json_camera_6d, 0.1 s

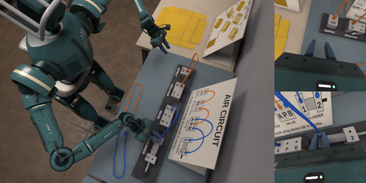R 107 237 893, 75 53 38, -40 84 -37, 13. L 179 -253 1075, 59 56 57, -42 83 -37, 32. Base. Camera 1836, -5 -44 -90
{"right": {"position": [0.107, 0.237, 0.893], "rotation": [0.516, -0.127, -0.847, -0.405, 0.835, -0.372], "gripper": 0.013}, "left": {"position": [0.179, -0.253, 1.075], "rotation": [0.683, 0.021, -0.730, -0.424, 0.825, -0.373], "gripper": 0.032}, "base": [0.000, 0.000, 0.000]}

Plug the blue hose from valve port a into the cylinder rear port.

{"right": {"position": [0.108, 0.243, 0.904], "rotation": [0.523, -0.121, -0.844, -0.405, 0.836, -0.370], "gripper": 0.000}, "left": {"position": [0.179, -0.253, 1.075], "rotation": [0.684, 0.022, -0.729, -0.424, 0.825, -0.373], "gripper": 0.032}, "base": [0.000, 0.000, 0.000]}
